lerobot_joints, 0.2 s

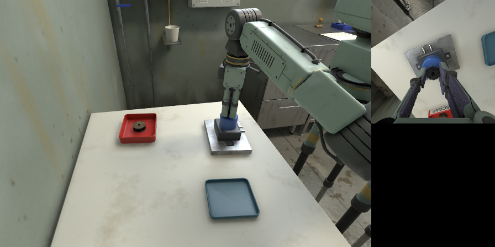R joints -52 107 59 125 -123 -103 -52, 538 -90 981, 0 0 -100, 49 87 0, 28. Torso joints 580. Base. Camera 788 432 1340, -16 -79 -60, -98 20 1
{"j1.pos": -52.0, "j2.pos": 107.5, "j3.pos": 59.0, "j4.pos": 124.6, "j5.pos": -122.9, "j6.pos": -103.5, "j7.pos": -52.1, "grip.pos": 23, "t1.pos": 580.2, "forward.pos": 0.0, "left.pos": 0.0, "turn_left.pos": 0.0}

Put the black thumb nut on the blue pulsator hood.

{"j1.pos": -51.8, "j2.pos": 106.4, "j3.pos": 58.6, "j4.pos": 124.9, "j5.pos": -122.3, "j6.pos": -103.9, "j7.pos": -24.6, "grip.pos": 0, "t1.pos": 579.6, "forward.pos": -0.1, "left.pos": 0.1, "turn_left.pos": 0.0}
